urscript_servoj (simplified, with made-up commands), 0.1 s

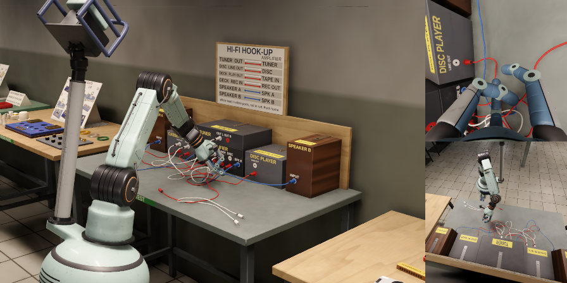R joints -29 27 94 -63 48 -71, 575 150 82, 53 -40 -75, -59 46 -66, 29, tips 0 28 102, 17 10 147, -17 10 147. Torso joints 164. Base. Camera -931 -1426 745, 66 72 -24, 74 -68 0
servoj([-0.5004, 0.4698, 1.6431, -1.1032, 0.8437, -1.2333])
rq_move(203)
set_thumb([0.000, 0.028, 0.102])
set_index([0.017, 0.010, 0.147])
set_middle([-0.017, 0.010, 0.147])
set_torso([0.164])
set_base([0.000, 0.000, 0.0000])

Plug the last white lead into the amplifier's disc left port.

servoj([-0.4757, 0.4382, 1.7030, -1.0458, 0.9863, -1.0679])
rq_move(204)
set_index([0.017, 0.009, 0.147])
set_middle([-0.017, 0.009, 0.147])
set_base([0.000, 0.000, 0.0001])
